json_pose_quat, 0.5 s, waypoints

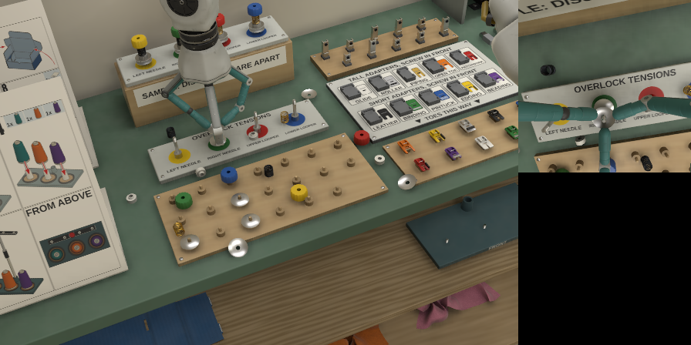R 319 -719 16, 0 0 -100, -85 53 0, 22, tips 0 -17 167, 15 9 167, -15 9 167. Base. Camera 368 112 732, -10 -71 -70, -97 22 -9
{"arm": {"position": [0.319, -0.719, 0.016], "rotation": [0.001, 0.483, -0.876, 0.000], "gripper": 0.022, "thumb": [0.000, -0.017, 0.167], "index": [0.015, 0.009, 0.167], "middle": [-0.015, 0.009, 0.167]}, "base": [0.000, 0.000, 0.000]}

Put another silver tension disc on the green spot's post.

{"arm": {"position": [0.319, -0.720, 0.001], "gripper": 0.007, "thumb": [0.000, -0.016, 0.166], "index": [0.013, 0.008, 0.166], "middle": [-0.012, 0.007, 0.165]}}
